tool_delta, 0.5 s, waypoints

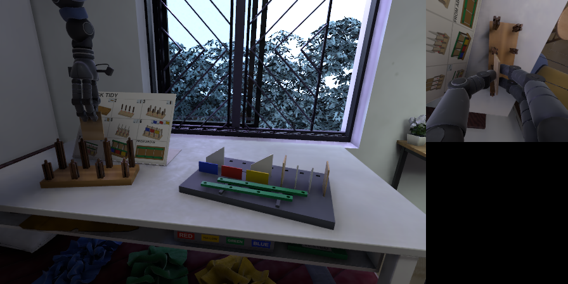R -410 151 746, 1 99 -10, 10 -10 -99, 0, tips 0 -12 176, 15 11 178, -15 11 178. Base. Camera 367, 0 31 95, 100 -1 0

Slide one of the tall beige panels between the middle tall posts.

R499495555500500500500t500504498i500497499m500497499 B500500500
